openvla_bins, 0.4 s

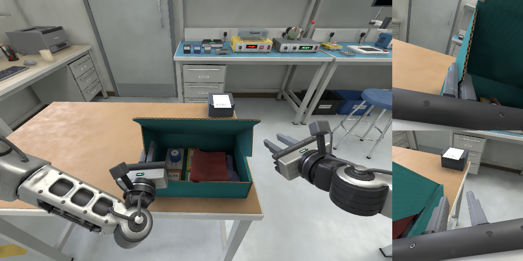R 218 29 464, -20 -33 92, 91 -42 5, 31. L -131 45 475, -5 -68 73, 100 -8 -1, 3. Base. Head 0 40. Camera 473, 0 -77 -64

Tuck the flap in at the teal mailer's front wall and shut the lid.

132 115 123 97 126 81 76 128 128 128 128 128 128 11 128 128 128 128 128
